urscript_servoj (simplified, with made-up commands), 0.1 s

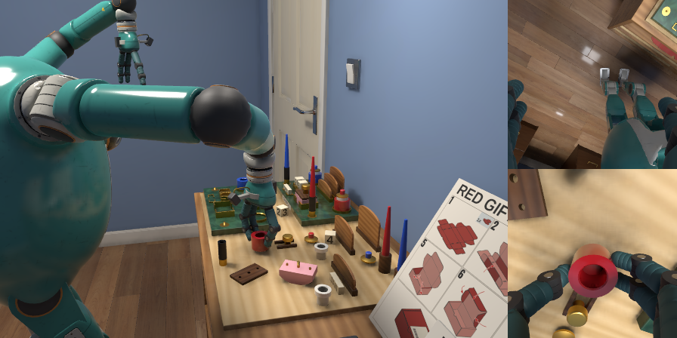R joints 62 84 -73 114 84 -69 -44, 379 -354 48, 0 1 -100, 1 100 1, 35, tips 0 -27 145, 12 26 147, -12 25 146. L joints 97 79 -50 112 -63 112 -27, 358 253 383, 0 -1 -100, 0 -100 1, 126, tips 0 75 145, 12 -74 147, -12 -74 147. Torso joints 484. Base. Camera -181 -1047 507, 59 75 -31, 78 -62 -3
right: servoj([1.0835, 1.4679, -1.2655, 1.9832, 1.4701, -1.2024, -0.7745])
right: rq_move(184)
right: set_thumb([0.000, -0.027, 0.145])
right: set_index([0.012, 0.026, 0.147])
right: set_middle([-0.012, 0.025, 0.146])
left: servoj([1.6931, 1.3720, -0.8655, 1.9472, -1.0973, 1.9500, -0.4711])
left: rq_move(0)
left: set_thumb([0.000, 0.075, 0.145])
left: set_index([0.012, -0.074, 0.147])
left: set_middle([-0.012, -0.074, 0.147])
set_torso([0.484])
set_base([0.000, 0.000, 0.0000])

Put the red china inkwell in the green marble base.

right: servoj([1.1223, 1.4396, -1.2504, 1.9771, 1.4888, -1.2487, -0.7649])
right: rq_move(214)
right: set_thumb([0.000, -0.016, 0.142])
right: set_index([0.012, 0.017, 0.144])
right: set_middle([-0.012, 0.017, 0.144])
left: servoj([1.6924, 1.3720, -0.8659, 1.9460, -1.0982, 1.9497, -0.4728])
